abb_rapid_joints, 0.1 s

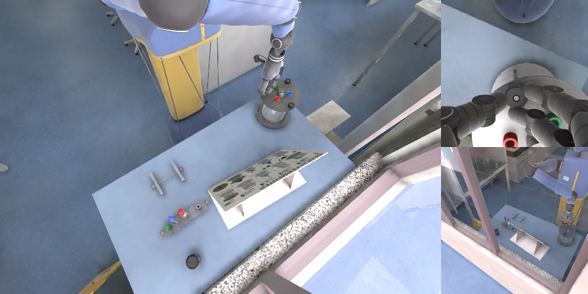R joints 112 3 -111 116 -62 11 91, 548 158 191, -1 1 -100, -35 94 1, 9, tips 0 -20 176, 15 20 178, -15 3 176. Torso joints 794. Base. Camera 962 -373 922, -35 24 -90, 55 83 0
MoveAbsJ [111.7,2.9,-111.3,116.0,-62.4,11.2,91.0], vmax, fine, tool0;
g_MoveTo 8.8;
Set_thumb [0.0,-19.7,175.5];
Set_index [15.2,20.2,177.9];
Set_middle [-15.2,3.0,175.5];
Set_torso [794.1];
Set_base [0.0,0.0,0.0];

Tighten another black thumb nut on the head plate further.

MoveAbsJ [110.4,3.4,-109.7,116.1,-64.7,10.3,107.3], vmax, fine, tool0;
g_MoveTo 0.2;
Set_thumb [0.0,3.2,164.9];
Set_index [15.2,-3.2,167.5];
Set_middle [-15.2,-3.6,172.5];
